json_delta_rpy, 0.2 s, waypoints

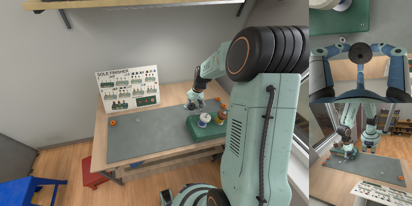R 469 -135 934, 0 1 -100, 58 81 1, 52, tips 0 -35 140, 29 17 140, -29 17 140. Base. Camera 48 194 1534, 63 -13 -76, -21 -98 0

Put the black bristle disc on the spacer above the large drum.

{"arm": {"position": {"x": -18.8, "y": -38.3, "z": 27.4}, "rotation": {"roll": -0.3, "pitch": 0.4, "yaw": -0.7}, "grip": 0.26, "thumb": {"thumb_x": 0.0, "thumb_y": 6.3, "thumb_z": -1.7}, "index": {"index_x": -7.5, "index_y": -4.3, "index_z": -2.9}, "middle": {"middle_x": 8.1, "middle_y": -5.3, "middle_z": -2.8}}}
